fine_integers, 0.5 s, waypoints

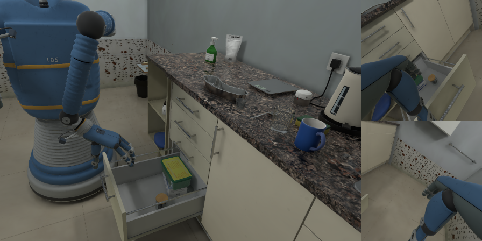R 678 -165 873, 0 0 -100, 100 0 0, 154, tips 26 -17 196, 37 167 198, 7 168 200, -22 168 194. L 558 212 476, 3 16 -99, -36 -92 -16, 154, tips 27 17 196, 37 -167 198, 7 -168 200, -22 -169 194. Camera 1527 112 1264, -79 37 -48, 39 92 7
67756,-16497,87264,-22211,-22217,12,15360,2637,-1735,19636,3708,16705,19850,699,16786,19959,-2204,16844,19371,55785,21169,47609,-29282,5543,49,15360,2660,1741,19633,3697,-16723,19827,728,-16769,19955,-2210,-16867,19418

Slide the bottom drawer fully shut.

67766,-16485,87235,-22205,-22214,19,15360,2630,-1731,19637,3712,16701,19851,695,16783,19960,-2208,16840,19372,58840,5040,44788,-28680,6763,325,15360,2668,1732,19649,3692,-16747,19829,734,-16834,19942,-2214,-16864,19416
